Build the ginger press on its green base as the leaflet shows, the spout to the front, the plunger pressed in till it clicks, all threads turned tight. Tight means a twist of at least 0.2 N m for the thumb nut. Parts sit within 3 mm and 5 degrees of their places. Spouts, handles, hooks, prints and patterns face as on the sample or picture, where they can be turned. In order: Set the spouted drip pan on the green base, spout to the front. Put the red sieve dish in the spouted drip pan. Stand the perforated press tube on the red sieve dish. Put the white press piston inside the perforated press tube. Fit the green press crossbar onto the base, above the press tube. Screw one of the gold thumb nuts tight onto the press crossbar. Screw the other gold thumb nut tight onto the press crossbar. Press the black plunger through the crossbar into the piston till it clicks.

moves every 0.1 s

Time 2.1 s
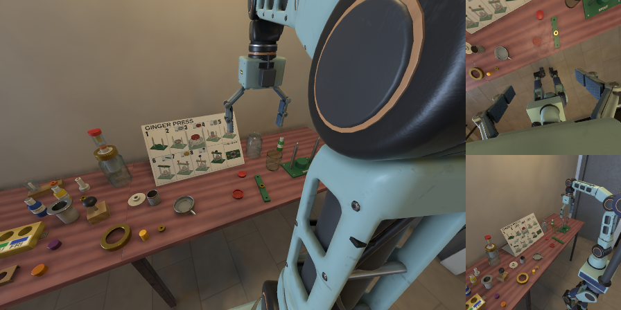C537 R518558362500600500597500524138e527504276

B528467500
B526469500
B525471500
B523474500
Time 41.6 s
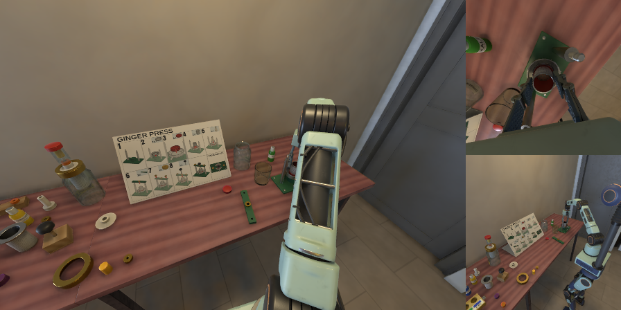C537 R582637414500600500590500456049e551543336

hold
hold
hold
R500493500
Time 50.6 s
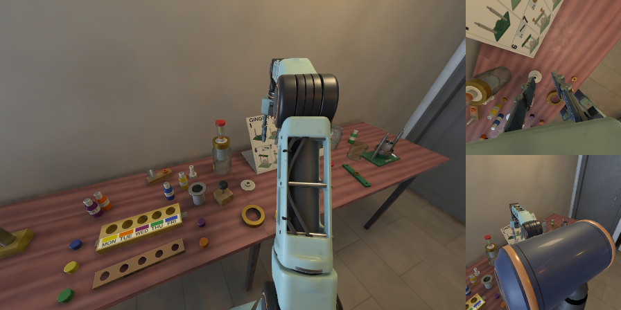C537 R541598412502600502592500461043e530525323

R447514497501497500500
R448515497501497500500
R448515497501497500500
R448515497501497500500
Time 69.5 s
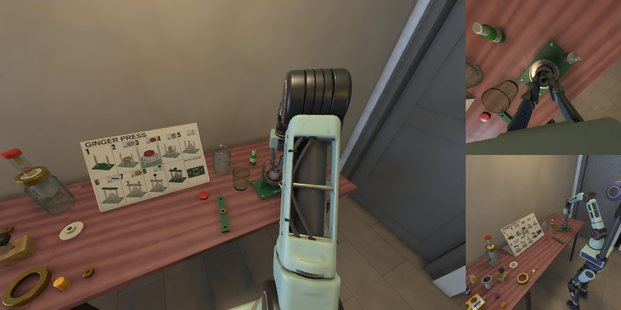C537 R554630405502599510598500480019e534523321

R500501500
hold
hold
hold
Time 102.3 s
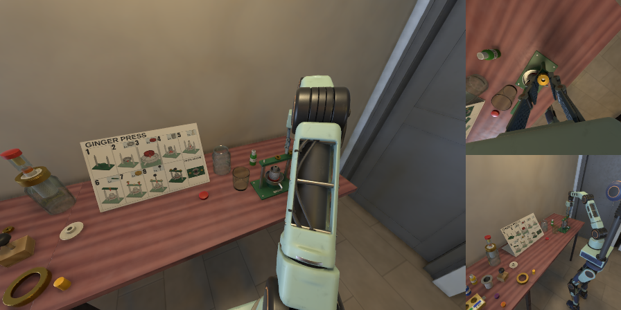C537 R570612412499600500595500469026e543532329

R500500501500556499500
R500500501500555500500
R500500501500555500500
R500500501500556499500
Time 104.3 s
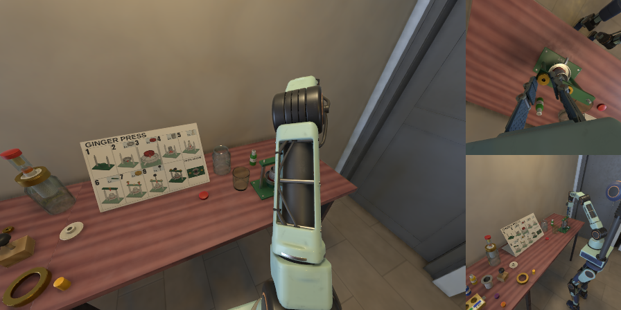C537 R570613412500600500459500409034e535534332

R500500500500444500500
R500500500500443500500
R500500500500443500500
R500500500500444500500
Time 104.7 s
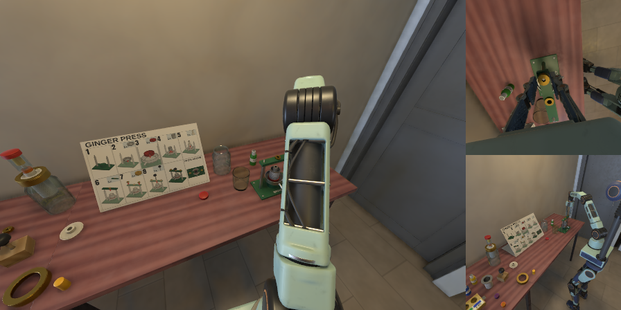C537 R570613412500600500550500414034e539533331

R500500500500445500500
R500500500500444500500
R500500500500444500500
R500500500500444500500
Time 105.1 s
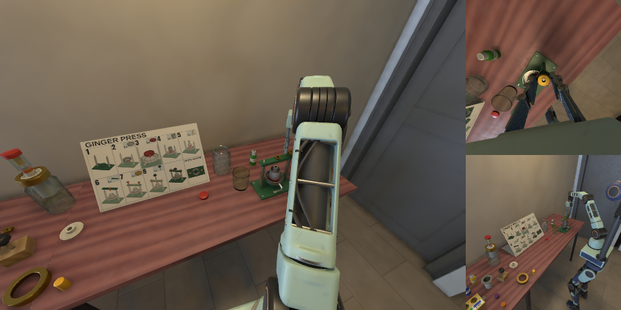C537 R570613412500600500595500469034e543532329

R500500500500444500500
R500500500500445500500
R500500500500444500500
R500500500500445500500
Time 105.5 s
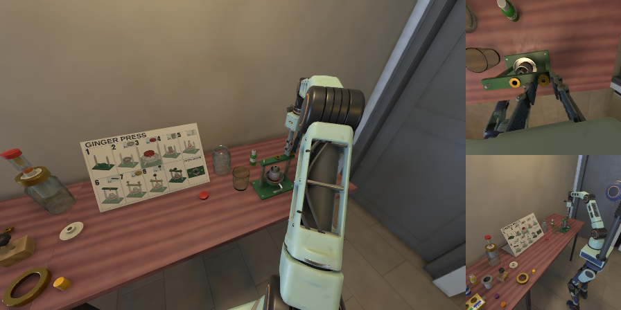C537 R570613412500600500581500558034e547532328

R500500500500444500500
R500500500500444500500
R500500500500443500500
R500500500500444500500
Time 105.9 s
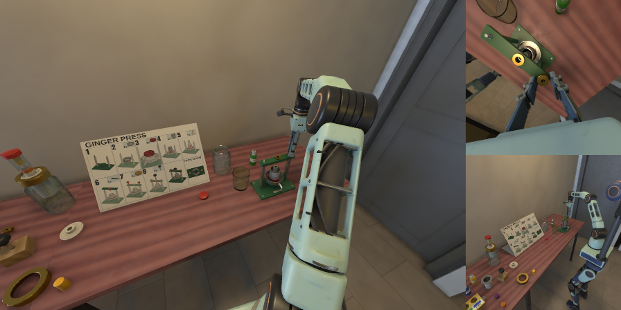C537 R570612412500600500511500599034e551532327

R500500500500445500500
R500500500500445500500
R500500500500444500500
R500500500500448500500
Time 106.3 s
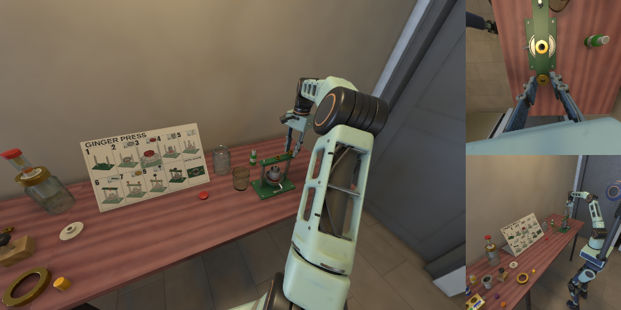C537 R570612412500600500434500575034e555533326

R500500500500468500500
R500500500500488500500
hold
hold
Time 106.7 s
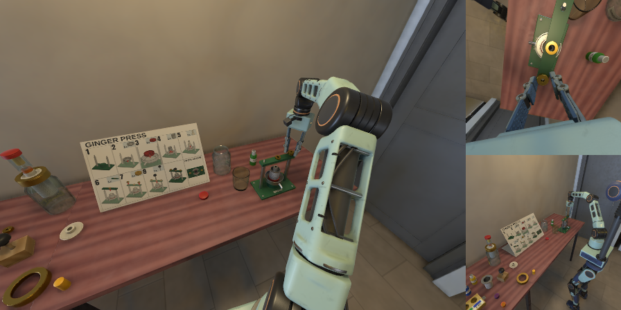C537 R570612412500600500421500561034e557533325

R500500500500510500489
R500500500500521500500
R500500500500535500500
R499500500500548500500
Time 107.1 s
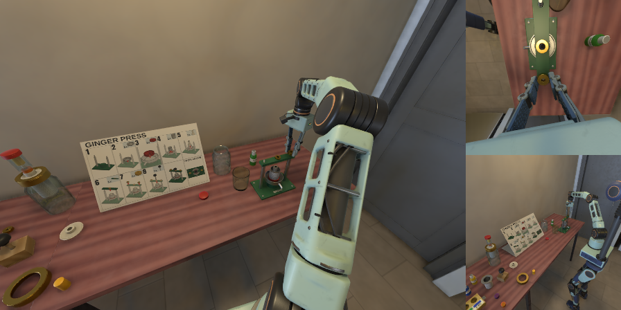C537 R570613412500600500451500587028e555533326

R499500500500555500500
R499500500500556500492
R499500501500556500500
R499500501500555500504
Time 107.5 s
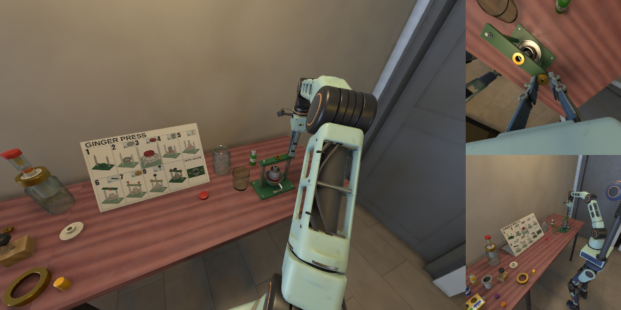C537 R571613412500600500521500598027e551532327

R499500501500556500500
R499500501500556500500
R499500501500556500500
R499500501500555500500
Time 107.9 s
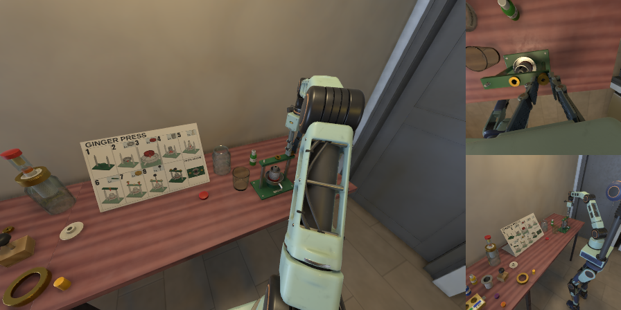C537 R570613412500600500591500541028e547532328

R499500501500556500500
R499500502500556500500
R499500502500556500500
R500500502500555500500
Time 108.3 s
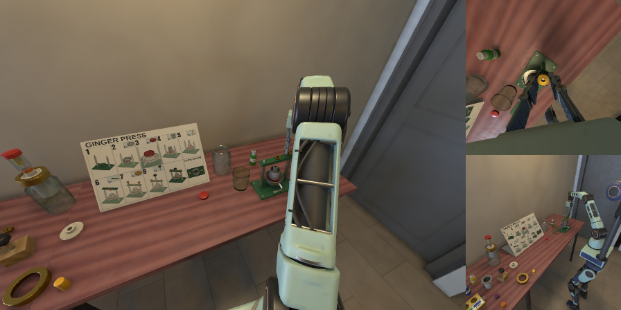C537 R570613412500600500595500469028e543532329

R500500501500556500500
R500500501500556499500
R500500501500555499500
R500500501500556499500
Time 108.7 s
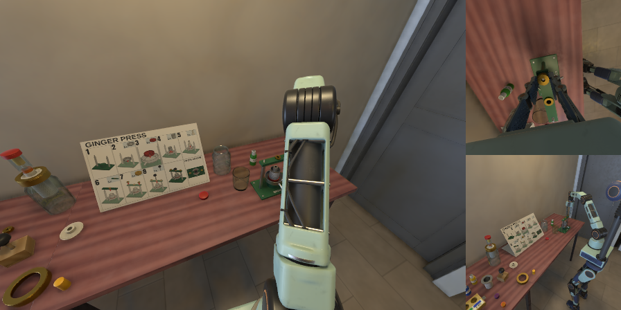C537 R570613412500600500532500405028e539532330

R500500501500557499500
R500500501500556500500
R500500501500555500500
R500500501500555500500
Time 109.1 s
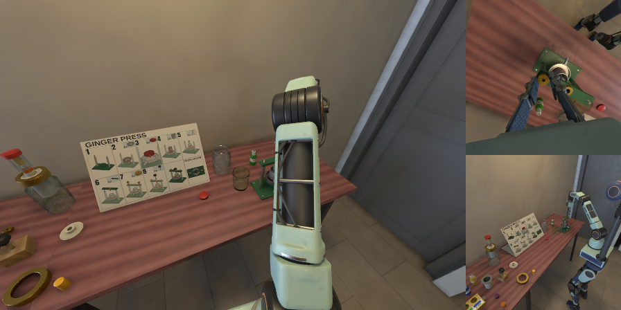C537 R570613412500600500451500413028e535534332

R500500500500555500500
R500500500500556500500
R500500500500557500500
R500500500500551500510
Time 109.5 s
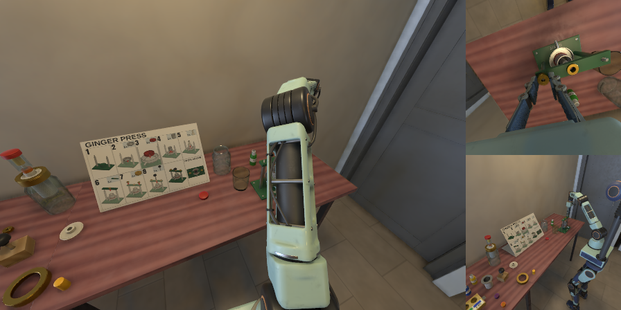C537 R570613412500600500403500477028e530535334

R500500500500524500506
R500500500499492500500
R501500500499467500500
R501501500500452500500
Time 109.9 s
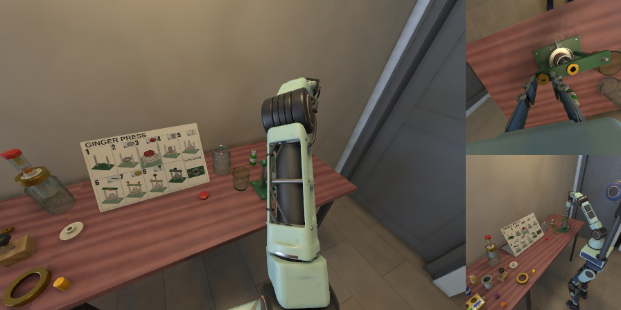C537 R570613412500600500405500468034e531536334

R500500500500445500500
R500500499500444500500
R500500500500444500500
R500500500500444500500
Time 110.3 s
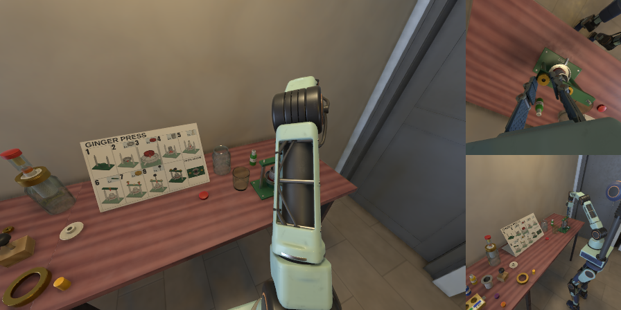C537 R570613412500600500470500405034e535534332

R500500500500444500500
R500500500500444500500
R500500500500444500500
R500500500500445500500
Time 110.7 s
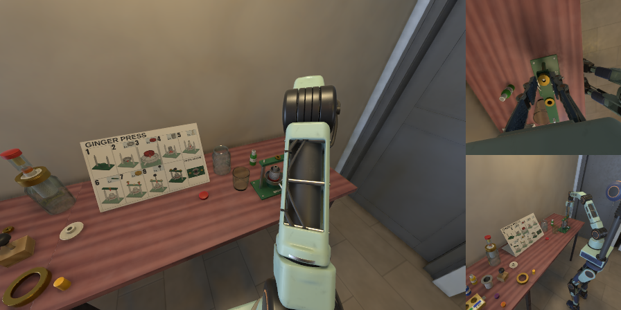C537 R570613412500600500551500414034e539532330

R500500500499444500500
R500500500499445500500
R500500500500445500500
R500500500500444501500
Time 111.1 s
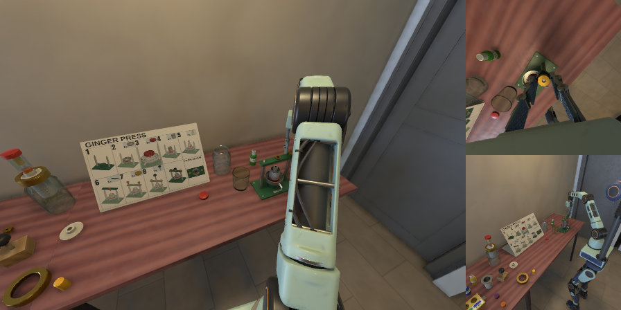C537 R570613412500600500598500479034e543532329

R500499500500444500500
R500500500500445500500
R500500499500445500500
R500500500500444500500
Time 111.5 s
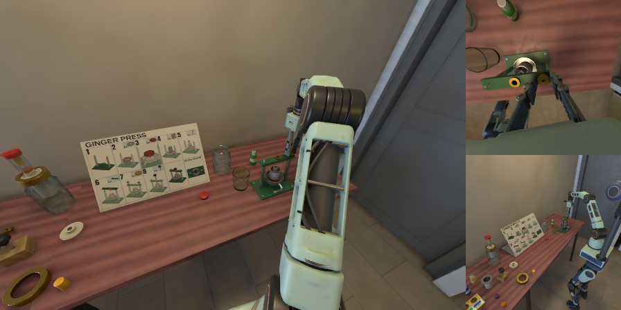C537 R570613412500600500587500549034e547532328

R500500500500444500500
R500500500499444500500
R500500500500444500500
R500500501500444500500
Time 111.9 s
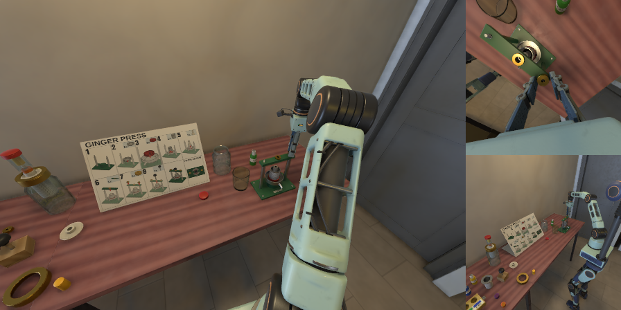C537 R570613412500600500511500599034e551532327

R500500500500445500500
R500501500500445500500
R500501500500445500500
R500500500500448500500
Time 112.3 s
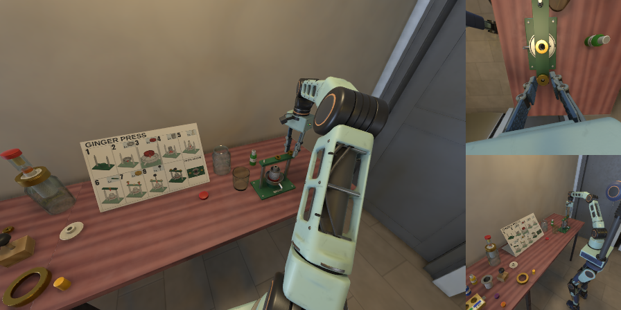C537 R570613412500600500442500582034e555533326

R500500500500468500500
R500500500500487500500
hold
hold
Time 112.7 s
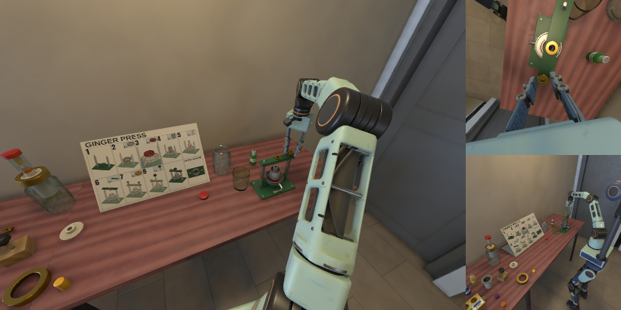C537 R570613412500600500421500561034e557533326

R500500500500510500489
R500500500500521500500
R500500500500536500500
R499500500500548500500
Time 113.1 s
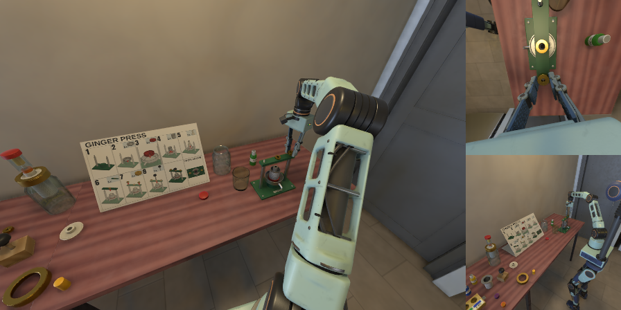C537 R571613412500600500451500587028e555533326

R499500500500554500500
R499500500500556500492
R499500501500556500500
R499500501500555500500
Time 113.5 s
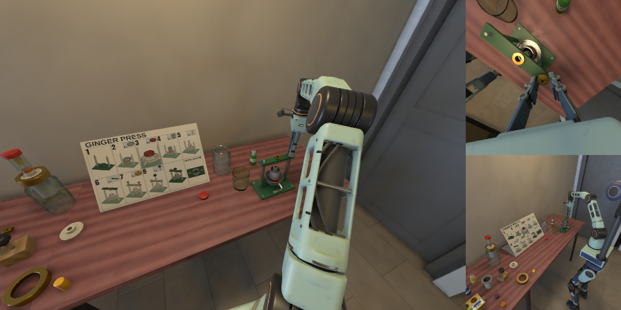C537 R571613412500600500531500595027e551532327

R499500501500556500504
R499500501500556500500
R499500501500555500500
R499500501500556499500
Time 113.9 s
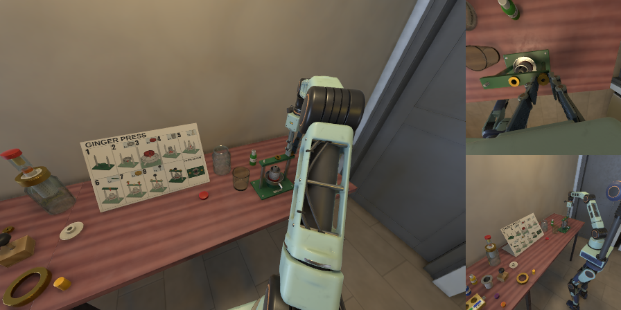C537 R570613412500600500591500541028e547532328

R499500501500556499500
R499500502500556500500
R500500502501556500500
R500500502500556499500
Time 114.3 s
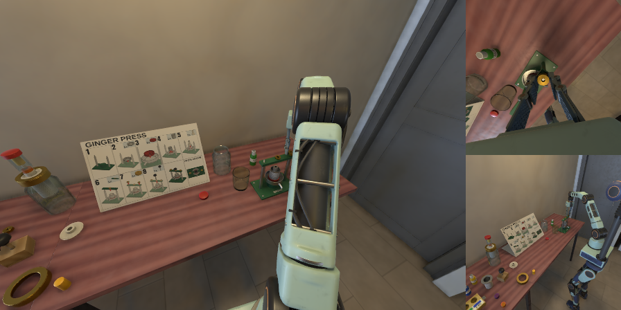C537 R570613412499600500592500460028e543532329

R500500502500556499500
R500500501500556499500
R500500501500555499500
R500500501500555499500
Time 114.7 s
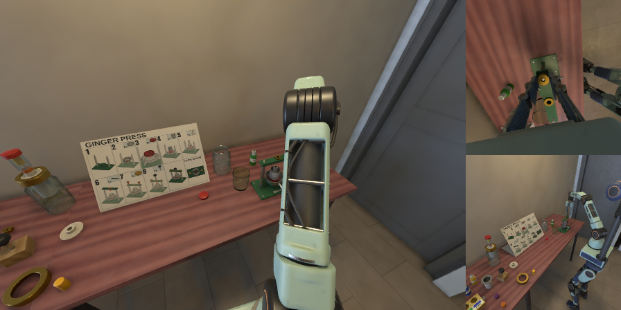C537 R570613412499600500533500405028e539533331

R500500501500556499500
R500500501500557499500
R500500500500491500500
hold
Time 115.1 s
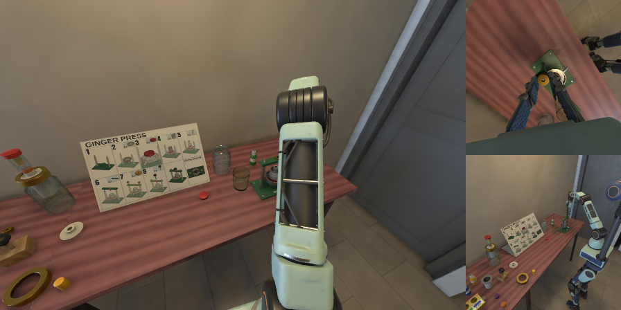C537 R570613412500600500495500400027e536533331

R500500500500481501504
hold
hold
R500500500500508500500
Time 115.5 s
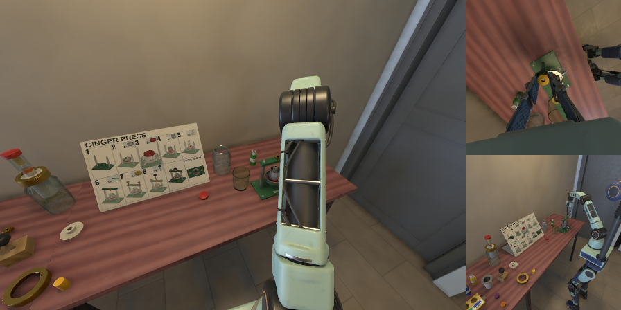C537 R570613412500600500510500400026e537533331

R500500500500515500500
R500500500500511500500
hold
hold
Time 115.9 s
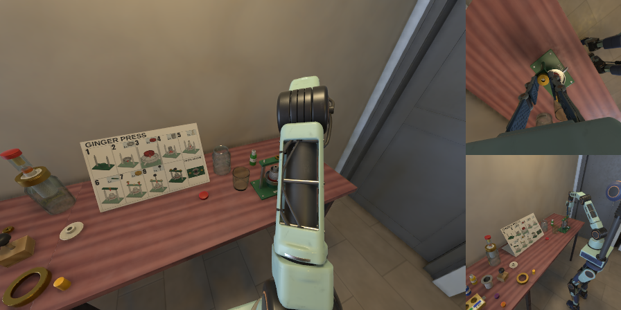C537 R570613412500600500497500400026e537533331

R500500500500511500490
R500500500500520500500
R500500500500516500500
hold
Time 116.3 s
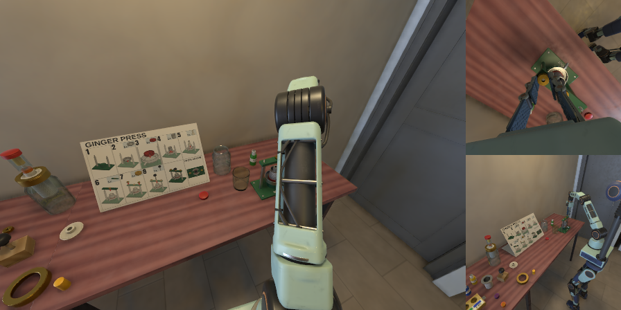C537 R570613412499600500479500402026e536533332

hold
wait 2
R500500500500501500512
hold
hold
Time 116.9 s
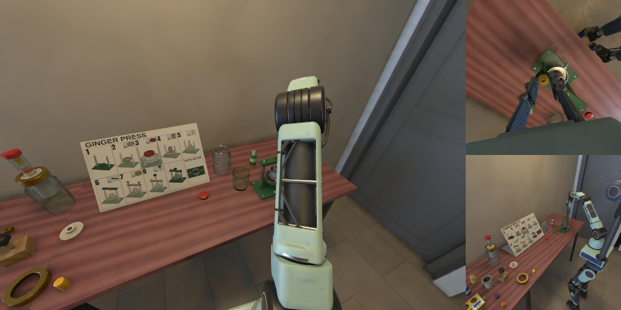C537 R570613412499600500479500402028e536533332

hold
hold
hold
R500494500
R500486500
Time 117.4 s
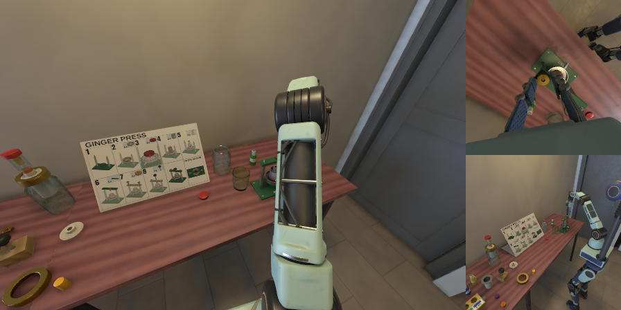C537 R570612412499600500478500402038e536533332

R500474500
R500467500
R500471500
R500481500
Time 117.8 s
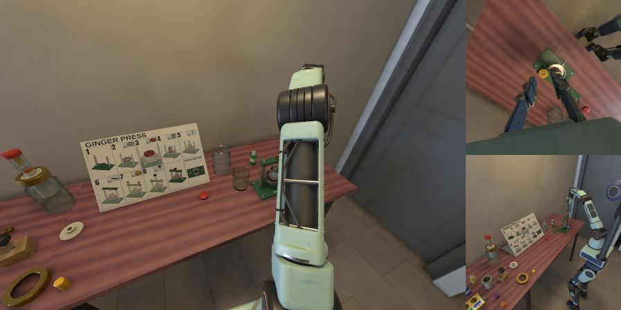C537 R570600412500600500478500402038e537532331

R500492500
R500498500
hold
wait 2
B500501500
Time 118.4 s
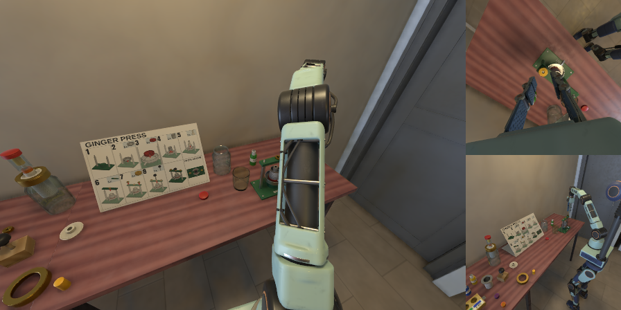C537 R570598412499600500478500402038e537532331

B500503500
B499506500
B499508500
B499511500
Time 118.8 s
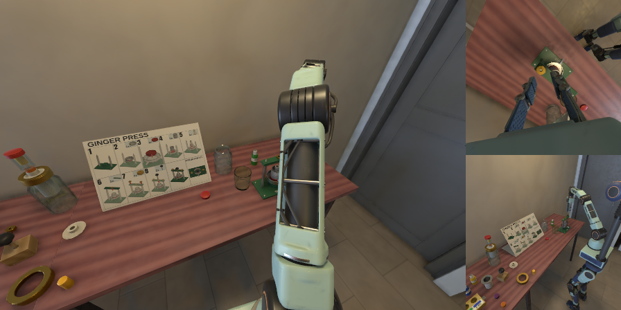C537 R570598412499600500478500402038e537533331

B499513500
B499515500
B498517500
B498520499
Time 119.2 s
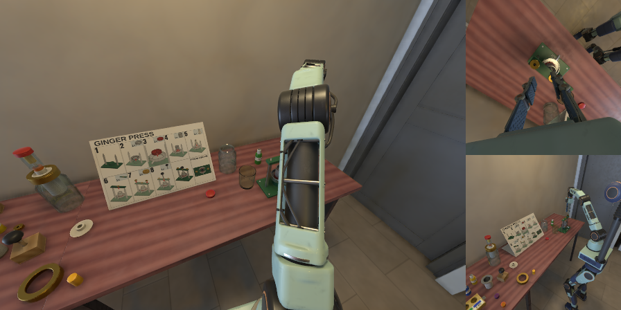C537 R570598412499600500478500402038e538533331

B498522499
B498524500
B497525500
B497527500
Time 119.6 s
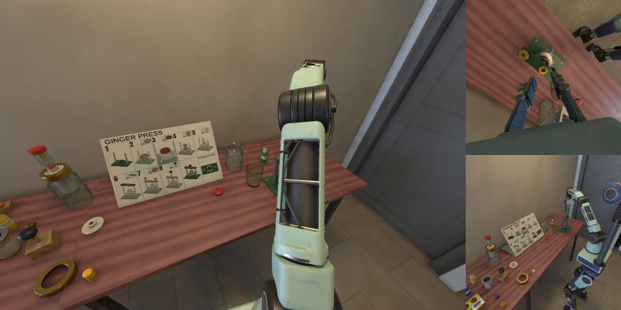C537 R570598412499600500478500402038e537533331

B497529500
B497531500
B497532499
B497533499
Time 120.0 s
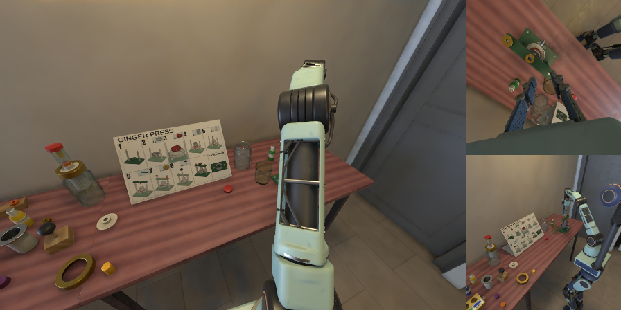C537 R570598412499600500478500402038e539533331

B497535499
B497537500
B497538500
B496538500
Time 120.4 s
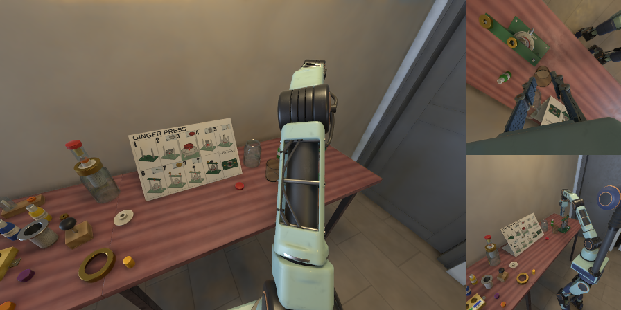C537 R570598412499600500478500402038e539532331

B496538499
B496540499
B496540500
B496541500
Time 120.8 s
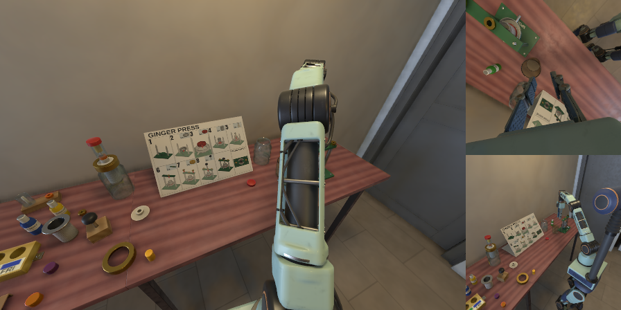C537 R570598412499600500478500402038e539532331

B496540499
B496540499
B496540500
B496541500
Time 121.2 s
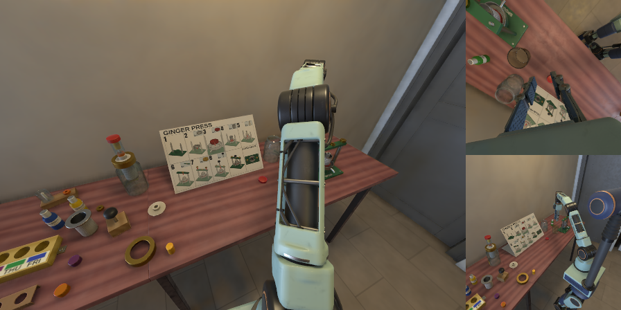C537 R570598412499600500478500402038e537533331

B497541499
B497540499
B496538500
B496538500
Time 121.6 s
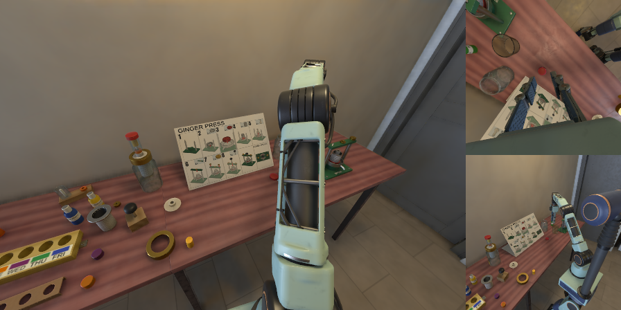C537 R570598412499600500478500402038e539532331

B496537500
B497536499
B497535499
B497534500
